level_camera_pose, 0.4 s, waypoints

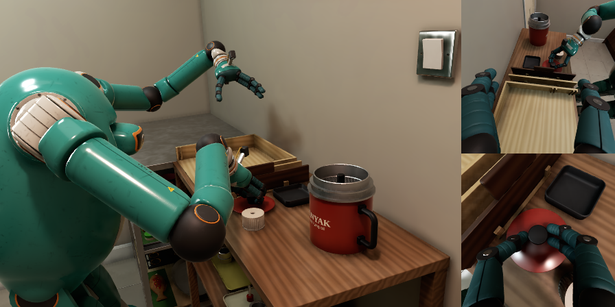R 24 442 977, 38 77 52, 82 -2 -57, 29, tips 0 -24 145, 12 22 147, -12 22 145. L 16 207 1242, 32 56 -76, -92 -2 -40, 126, tips 0 75 145, 12 -74 147, -12 -74 147. Camera 479, -2 31 95, 100 7 0
R506611494538577552582498443029t500500500i500500500m500500500 L504552560532556424408498460126t500500500i500500500m500500500

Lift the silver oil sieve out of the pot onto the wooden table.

R524583476544580541569499428040t500495500i500507500m500506502 L504552560532556424409498460126
